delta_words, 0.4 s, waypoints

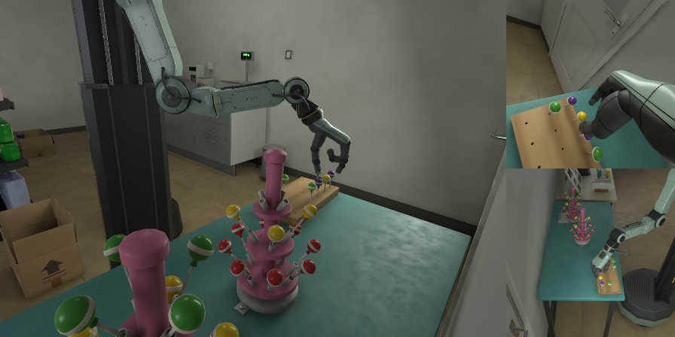R 246 302 845, 0 100 0, 100 0 -5, 27, tips 20 24 149, 20 88 150, 8 52 90, -13 48 80. Base. Camera 418, 1 35 94, 100 -3 0

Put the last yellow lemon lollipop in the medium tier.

R down 22 tipaway 0 close 10t500507500i500492500m500500500r500500500 B500500500
